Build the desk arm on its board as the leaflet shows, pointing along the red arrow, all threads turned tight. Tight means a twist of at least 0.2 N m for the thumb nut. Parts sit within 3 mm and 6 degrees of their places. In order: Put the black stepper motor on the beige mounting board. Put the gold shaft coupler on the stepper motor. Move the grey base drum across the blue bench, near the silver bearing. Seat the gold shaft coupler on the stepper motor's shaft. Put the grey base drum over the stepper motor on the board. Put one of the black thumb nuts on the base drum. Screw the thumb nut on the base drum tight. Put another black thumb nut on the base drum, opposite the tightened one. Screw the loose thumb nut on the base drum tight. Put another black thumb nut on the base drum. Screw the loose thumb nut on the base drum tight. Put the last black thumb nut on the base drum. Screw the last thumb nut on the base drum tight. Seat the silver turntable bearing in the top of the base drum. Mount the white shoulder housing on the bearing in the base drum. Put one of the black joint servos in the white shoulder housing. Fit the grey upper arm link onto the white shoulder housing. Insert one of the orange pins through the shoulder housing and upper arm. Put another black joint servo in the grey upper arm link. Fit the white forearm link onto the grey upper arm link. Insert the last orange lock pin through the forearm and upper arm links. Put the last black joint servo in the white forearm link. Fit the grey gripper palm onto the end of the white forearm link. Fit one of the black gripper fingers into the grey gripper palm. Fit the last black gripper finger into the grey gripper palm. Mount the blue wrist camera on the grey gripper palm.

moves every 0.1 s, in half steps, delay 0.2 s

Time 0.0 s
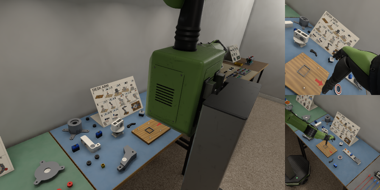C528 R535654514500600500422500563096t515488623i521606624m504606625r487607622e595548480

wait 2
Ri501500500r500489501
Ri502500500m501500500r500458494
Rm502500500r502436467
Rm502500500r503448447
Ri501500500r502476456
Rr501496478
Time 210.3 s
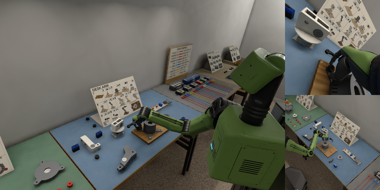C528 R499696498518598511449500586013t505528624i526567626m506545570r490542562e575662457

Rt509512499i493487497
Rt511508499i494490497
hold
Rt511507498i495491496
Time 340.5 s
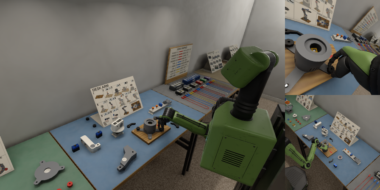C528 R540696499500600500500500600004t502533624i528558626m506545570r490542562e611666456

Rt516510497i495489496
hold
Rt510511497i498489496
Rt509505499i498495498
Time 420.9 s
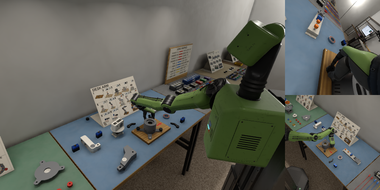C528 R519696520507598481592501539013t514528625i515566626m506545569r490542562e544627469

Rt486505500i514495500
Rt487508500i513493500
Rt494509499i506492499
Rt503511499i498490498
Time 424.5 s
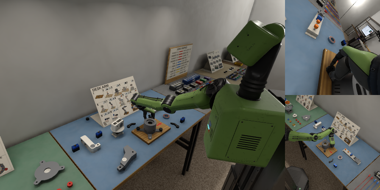C528 R519696520507598481592501539010t511530624i517564626m506545569r490542562e544627469

Rt500495500i500504500
Rt496497500i505502499
Rt489501500i510499500
Rt486506500i514495500
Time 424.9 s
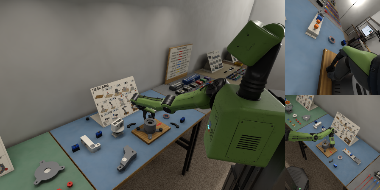C528 R519696520507598481592501539015t514526624i515568626m506545569r490542562e544627469

Rt488508500i512493500
Rt496509500i505492499
Rt504511499i497489498
Rt510513499i493487497
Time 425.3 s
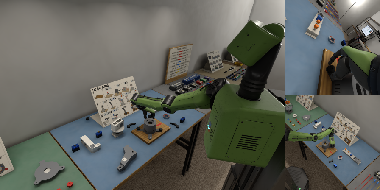C528 R519696520507598481592501539010t500529625i529564626m506545569r490542562e544627469

Rt512508499i494490497
hold
Ri495491497
Rt511509498i494492496
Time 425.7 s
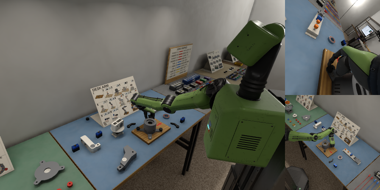C528 R519696520507598481592501539002t501535625i529559626m506545569r490542562e544627469

Rt512509497i493492496
Rt513510497i493491496
Ri494490496
Rt512512496i495489496
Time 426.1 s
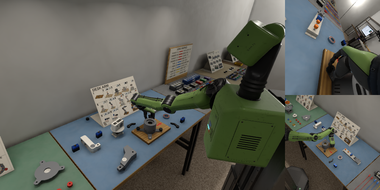C528 R519696520507598481592501539006t505532625i525561626m506545569r490542562e544627469

hold
Rt505499500i496500500
Rt503497500i498503500
Rt502495500i499504500
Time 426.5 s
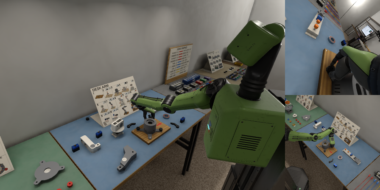C528 R519696520507598481592501539010t512530624i517565626m506545569r490542562e544627469

Rt498497500i503503500
Rt492499500i509500500
Rt487504500i513496500
Rt486507500i513493500
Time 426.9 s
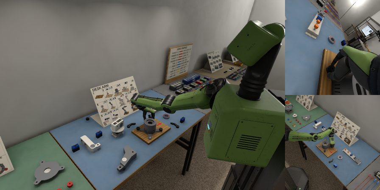C528 R519696520507598481592501539015t514526624i515568626m506545569r490542562e544627469

Rt492508499i507492499
Rt501510499i500490498
Rt508513499i494488497
Rt510512499i493488497
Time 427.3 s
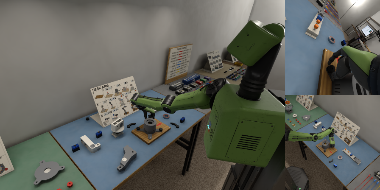C528 R519696520507598481592501539008t499531625i531562626m506545569r490542562e544627469

Rt511508500i494491498
Rt511508499i495491497
Rt512508498i495492496
Ri494491496
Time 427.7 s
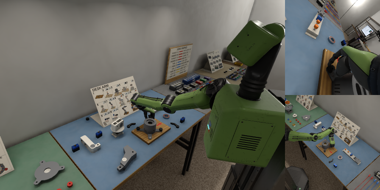C528 R519696520507598481592501539002t502535625i528559626m506545569r490542562e544627469

Rt512509497i493491496
Rt512510497
Rt513511496i495489496
Ri496488496
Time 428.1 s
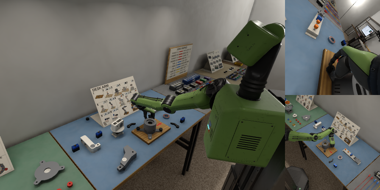C528 R519696520507598481592501539007t505532625i523562626m506545569r490542562e544627469

Rt510513496
Rt504509498i499491497
Rt502501499i499499499
Rt501495500i499504500
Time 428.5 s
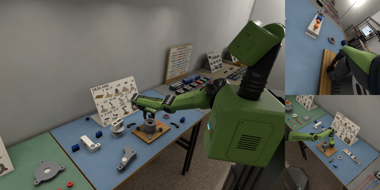C528 R519696520507598481592501539010t513530624i516565626m506545569r490542562e544627469

hold
Ri500503500
hold
hold
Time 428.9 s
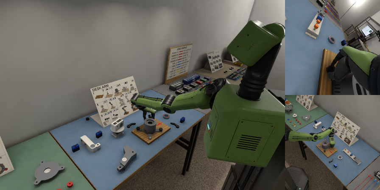C528 R519696520507598481592501539015t514526624i515568626m506545570r490542562e544627469

hold
Rm500500502r500499501
Rr500499504
Rm500500502r500499504
Rt500505500i500493500m500498503
hold
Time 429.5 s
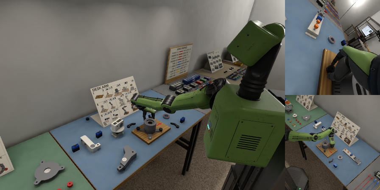C528 R519696520507598481592501539018t514525624i515570626m506545571r490541565e544627469

Ri500493499
Ri500498499
Rt501504499i501493498r500500499
Rt501508498i502489497m500500498r500500497
Rt501511497i502486496m500500497
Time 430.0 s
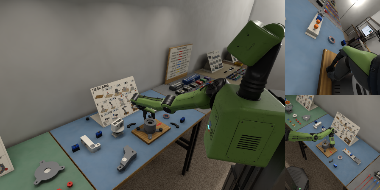C528 R520696520507598481592501538011t515528624i515565626m506543574r490541566e544627469

Rm500500497r500500497
Rm500500497r500500497
Rm500500497r500500497
Rm500500497r500500497
hold
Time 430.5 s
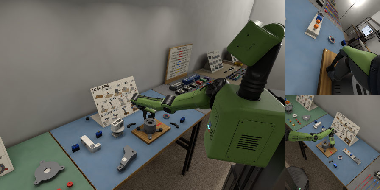C528 R520696520507598481592501538010t515529624i515564625m507543570r490541562e544627469

Rm500500497r500501497
hold
hold
Rm500500497r500501498
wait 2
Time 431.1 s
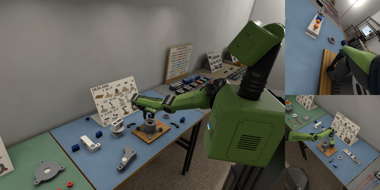C528 R520696520507598481592501538010t515529624i515564625m507544566r490542558e544627469

Rm500501499r500501499
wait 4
Rt501507498i501493498m500500501r500500501
Rt500496500i500504500m500500502r500499502
Rt498495500i501505500m500500503
Rt494497500i506503500m500500503r500499502
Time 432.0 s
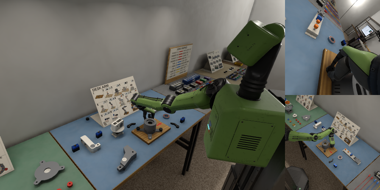C528 R520696520507598481592501538010t515529624i515564626m507545563r490543556e544627469

Rt488501500i512498500r500500502
Rt486506500i514494500m500500502r500500502
Rt489508500i510492500r500500502
Rt497509500i502491499m500500502
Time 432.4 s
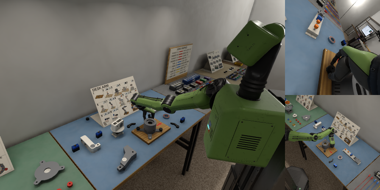C528 R519696520507598481592501539016t509526624i521568626m507544566r490542558e544627469

Rt506512499i496489498
Rt510513499i493487497r500500501
Rt511508499i494491497
hold
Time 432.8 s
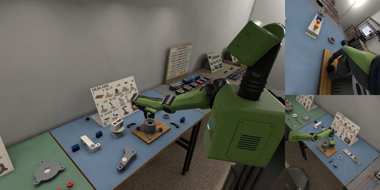C528 R519696520507598481592501539002t500535624i529559625m507544568r490542560e544627469

Rt511508498i495491496m500500501
Rt512508498i495491496
Rt512509497i494491496
Rt513510497i494490496
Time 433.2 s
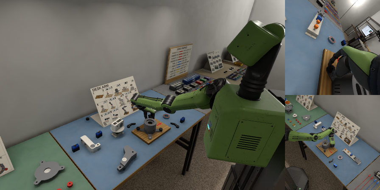C528 R519696520507598481592501539004t503533624i526560626m507544569r490542561e544627469

Ri494489496r500500501
Rt511512496i495488496
Rt510513496
Rt505499500i497501500
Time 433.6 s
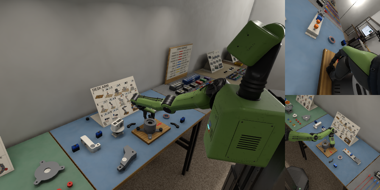C528 R519696520507598481592501539009t508530624i520564626m507544570r490542561e544627469

Rt504496500i499504500
Rt502495500i500504500
Rt497497500i504502500
Rt490500500i509499500
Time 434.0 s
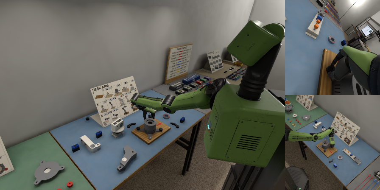C528 R519696520507598481592501539011t514529624i515566626m507544570r490542562e544627469

Rt485505500i513495500
Rt486508500i512493500
Rt494509500i506492499
Rt503511499i498490498
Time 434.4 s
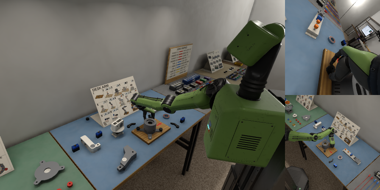C528 R519696520507598481592501539014t506526624i524567626m507544570r490542562e544627469

Rt510513498i494488496
Rt512508499i494490497
Ri495491497
Ri495491497
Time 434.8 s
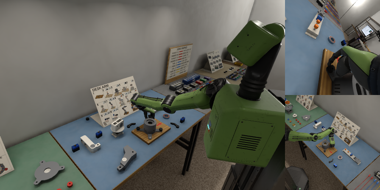C528 R519696520507598481592501539001t501535624i529559625m507544570r490542562e544627469

Rt511508498i494491496
Rt511509497i493491496
Rt512509497i493491496
Rt513510497i494490496
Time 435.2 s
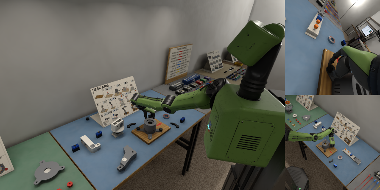C528 R519696520507598481592501539004t503533624i527560626m507544570r490542562e544627469

Ri495489496
Rt511513496
Rt505500500i496500500
Rt503497500i498502500
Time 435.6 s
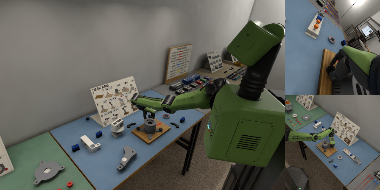C528 R519696520507598481592501539009t510530624i518564626m507544570r490542562e544627469

Rt502495500i499504500
Rt499496499i502503499
Rt493499500i507501500
Rt487503500i512497500
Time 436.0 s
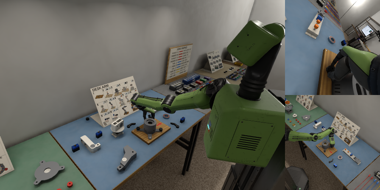C528 R519696520507598481592501539014t514527624i515567626m507544570r490542562e544627469

Rt486507500i514493500
Rt491508500i509492500
Rt500510500i502491499
Rt507512499i495489497
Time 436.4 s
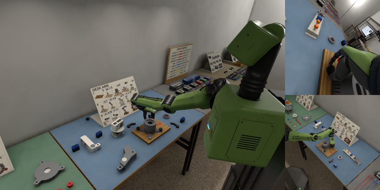C528 R519696520507598481592501539012t503528624i527566626m507544570r490542562e544627469

Rt510513498i493487496
Rt511508499i494491497
hold
Rt511507499i494491497
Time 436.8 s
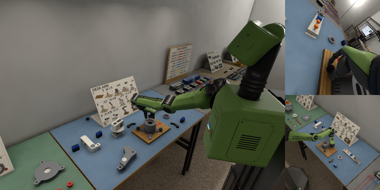C528 R519696520507598481592501539001t501535624i529559625m507544570r490542562e544627469

Rt511508498i494491496
Rt512509497i494491496
Rt512510497i494490496
Rt512511496i494490496
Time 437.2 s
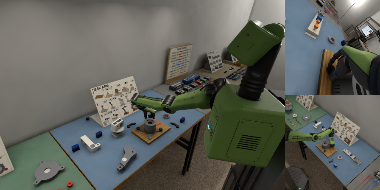C528 R519696520507598481592501539005t504532625i525561626m507544570r490542562e544627469

Rt511512496
Rt510513496
Rt504499500i498501500
Rt503495500i499504500
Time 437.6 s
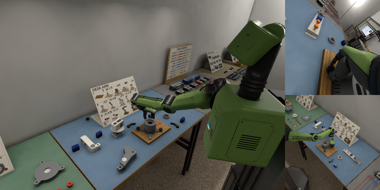C528 R519696520507598481592501539010t511530624i517564626m507544570r490542562e544627469

Rt501495500
Rt495497500i504502500
Rt489501500i510499500
Rt486506500i514495500
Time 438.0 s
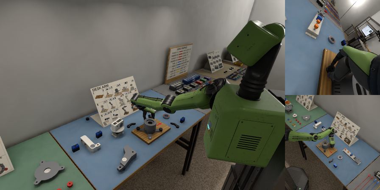C528 R519696520507598481592501539015t515526624i516568626m507544570r490542562e544627469

Rt488508500i512493500
Rt496509500i505491499
Rt504511499i497489497
Rt510513498i493487496
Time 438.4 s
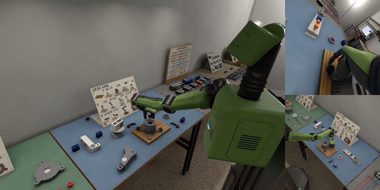C528 R519696520507598481592501539010t501529624i529564626m507544570r490542562e544627469

Rt511508499i494491497
hold
Rt511507499i495492497
Rt511508498i494491496
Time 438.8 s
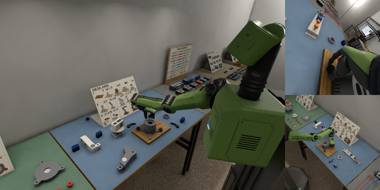C528 R519696520507598481592501539002t502535624i528559625m507544570r490542562e544627469

Rt512509497i493491496
Rt512510497i493491496
Rt512511497i494490496
Rt511512496i495489496
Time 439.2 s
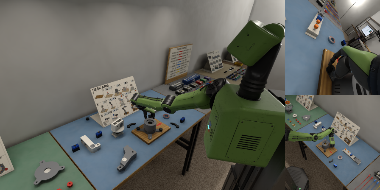C528 R519696520507598481592501539006t505532624i524561626m507544570r490542562e544627469

Rt511513496
Rt505499500i497500500
Rt504497500i499503500
Rt502495500i500504500
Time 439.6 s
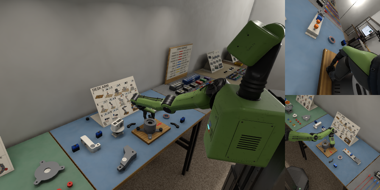C528 R519696520507598481592501539010t511530624i516565626m507544570r490542562e544627469

Rt498496500i503503500
Rt491499500i508500500
Rt486504500i512496500
Rt486508500i513493500
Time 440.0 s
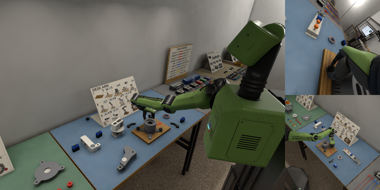C528 R519696520507598481592501539016t515525624i516568626m507544570r490542562e544627469

Rt492509500i507492500
Rt501510499i500490498
Rt508512499i494488497
Rt510512498i493488496
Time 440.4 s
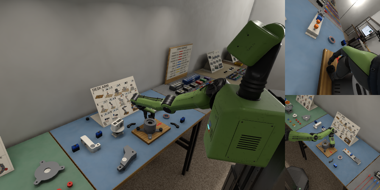C528 R519696520507598481592501539007t499531625i531563626m507544570r490542562e544627469

Rt511508499i495491497
Rt511507499i495491497
Rt512507499i495492497
Rt512508498i494491496
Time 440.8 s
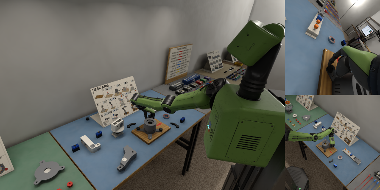C528 R519696520507598481592501539002t501535624i527559626m507544570r490542562e544627469

Rt512509497i493491496
Rt513510497i494490496
Rt512511496i494489496
Rt511512496
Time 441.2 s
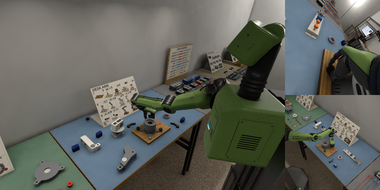C528 R520696520507598481592501539006t505532624i524561626m507544570r490542562e544627469

Rt510513496
Rt504498500i498502500
Rt502495500i499504500
Rt500495500i501504500
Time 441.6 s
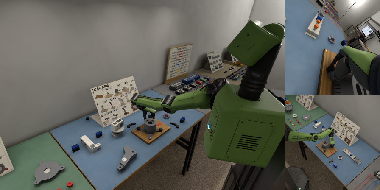C528 R519696520507598481592501539010t513529624i516564626m507544570r490542562e544627469

Rt494498500i506502500
Rt488502500i511498500
Rt485507500i513494500
Rt489508500i510492499
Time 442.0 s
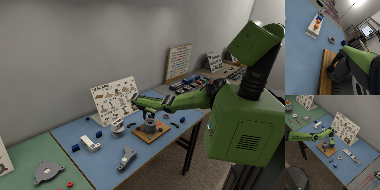C528 R519696520507598481592501539016t514525624i516568626m507544570r490542562e544627469

Rt497509500i503491499
Rt506511499i496489497
Rt510513498i493487496
Rt511508499i494491497
